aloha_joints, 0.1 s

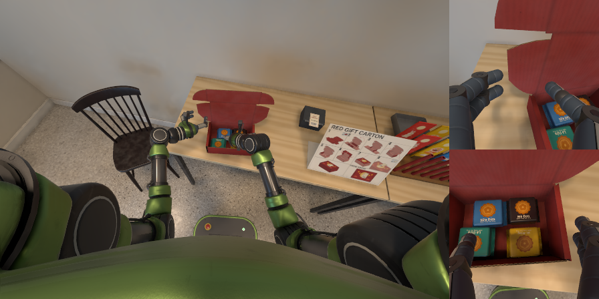R joints -21 -4 108 26 -63 91, 548 -40 935, 61 -7 -79, 1 -100 10, 126, tips 0 -75 146, 12 74 147, -12 74 146. L joints 11 -4 101 70 -72 28, 612 169 996, 90 -24 -38, -26 -97 0, 56, tips 0 37 145, 12 -36 147, -12 -36 147. Torso joints 709. Base. Camera 95 5 1694, 44 3 -90, 7 -100 0
[0.196, -0.070, 1.768, 1.216, -1.250, 0.495, 0.45, 0.000, 0.037, 0.145, 0.012, -0.036, 0.147, -0.012, -0.036, 0.147, -0.362, -0.065, 1.876, 0.452, -1.094, 1.589, 1.00, 0.000, -0.075, 0.146, 0.012, 0.074, 0.147, -0.012, 0.074, 0.146, 0.709, 0.000, 0.000, 0.000]

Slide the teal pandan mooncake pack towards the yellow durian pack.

[0.196, -0.070, 1.768, 1.216, -1.251, 0.494, 0.44, 0.000, 0.037, 0.145, 0.012, -0.036, 0.147, -0.012, -0.036, 0.147, -0.447, 0.013, 1.750, 0.395, -1.092, 1.723, 1.00, 0.000, -0.074, 0.146, 0.012, 0.074, 0.147, -0.012, 0.073, 0.146, 0.709, 0.000, 0.000, 0.000]
